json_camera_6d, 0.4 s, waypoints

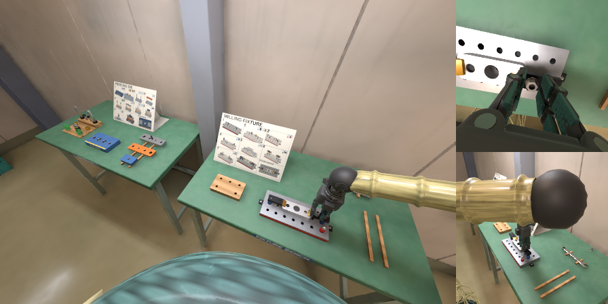R 390 257 728, 0 71 70, 87 34 -35, 28. Base. Camera 1642, 0 -71 -70
{"arm": {"position": [0.390, 0.257, 0.728], "rotation": [0.492, -0.609, 0.623, 0.871, 0.345, -0.350], "gripper": 0.028}, "base": [0.000, 0.000, 0.000]}

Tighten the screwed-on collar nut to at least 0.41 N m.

{"arm": {"position": [0.389, 0.256, 0.728], "rotation": [0.702, -0.497, 0.510, 0.712, 0.492, -0.500], "gripper": 0.007}, "base": [0.000, 0.000, 0.000]}
